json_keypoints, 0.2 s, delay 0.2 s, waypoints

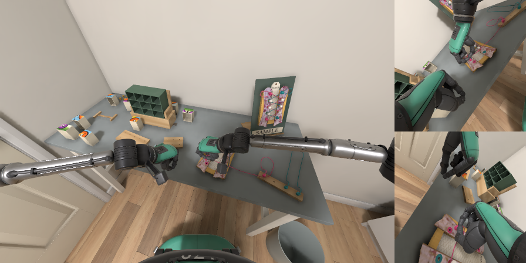R 440 -38 38, 12 -1 -99, 48 88 5, 0, tips 18 39 106, 20 51 108, 7 44 66, -10 42 58, -21 41 53. L 377 99 72, 0 0 -100, -79 61 0, 0, tips 14 -41 123, 18 -52 126, 6 -44 68, -10 -42 60, -22 -40 54. Base. Head 0 41. Camera 121 0 538, 69 0 -72, 0 -100 0
{"right": {"points": [426.2, -37.1, 156.9, 435.5, -47.2, 37.3, 445.0, -29.7, 38.2], "thumb": [17.7, 39.0, 106.4], "index": [19.8, 50.5, 107.9], "middle": [6.9, 44.1, 65.9], "ring": [-9.7, 41.8, 58.2], "little": [-21.2, 40.8, 52.9]}, "left": {"points": [376.5, 99.3, 191.9, 368.9, 105.6, 71.9, 384.8, 93.4, 72.0], "thumb": [13.5, -41.0, 123.3], "index": [18.0, -51.8, 125.7], "middle": [6.1, -43.9, 67.9], "ring": [-9.9, -41.6, 60.0], "little": [-21.8, -40.3, 54.3]}, "base": [0.0, 0.0, 0.000], "head": [0.000, 0.720]}

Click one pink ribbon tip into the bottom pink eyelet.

{"right": {"points": [415.7, -38.6, 151.7, 424.9, -48.8, 32.1, 434.5, -31.2, 33.0], "thumb": [18.4, 42.5, 104.4], "index": [20.5, 45.5, 104.8], "middle": [6.9, 44.5, 64.6], "ring": [-9.9, 42.5, 57.5], "little": [-21.3, 40.8, 52.3]}, "left": {"points": [376.7, 98.9, 192.2, 369.6, 104.9, 72.1, 385.5, 92.5, 72.2], "thumb": [14.4, -44.3, 121.8], "index": [17.7, -48.2, 124.7], "middle": [6.1, -43.9, 68.0], "ring": [-10.0, -41.6, 60.2], "little": [-21.4, -40.9, 53.8]}, "base": [0.0, -0.5, 0.000], "head": [-0.008, 0.708]}
